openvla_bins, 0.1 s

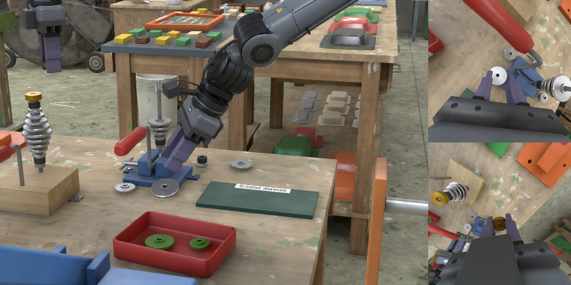R -333 -159 1310, 0 94 33, -47 -29 83, 27. L -82 31 1237, -54 78 33, -22 -50 83, 32. Base. Camera 513, 0 -94 -33

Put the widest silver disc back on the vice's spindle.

128 128 128 128 128 128 0 124 134 129 132 134 131 87 128 128 128
